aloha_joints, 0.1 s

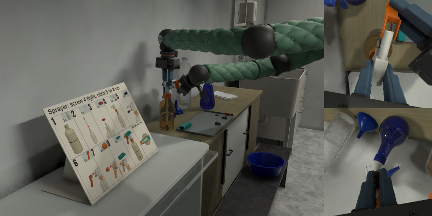R joints 62 -19 -70 49 -8 -99 49, 937 282 182, 67 -53 -52, 17 79 -60, 7. L joints 81 41 -83 71 -97 88 -73, 966 367 229, 0 -1 -100, -98 20 0, 17. Torso joints 774. Base. Camera 279 1684 535, 46 -84 -28, -88 -48 0
[1.420, 0.721, -1.450, 1.233, -1.690, 1.541, -1.270, 0.15, 1.089, -0.324, -1.217, 0.847, -0.136, -1.736, 0.863, 0.06, 0.774, 0.000, 0.000, 0.000]

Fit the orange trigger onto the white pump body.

[1.420, 0.720, -1.450, 1.233, -1.690, 1.542, -1.269, 0.00, 1.116, -0.315, -1.272, 0.847, -0.070, -1.738, 0.893, 0.00, 0.775, 0.000, 0.000, 0.000]
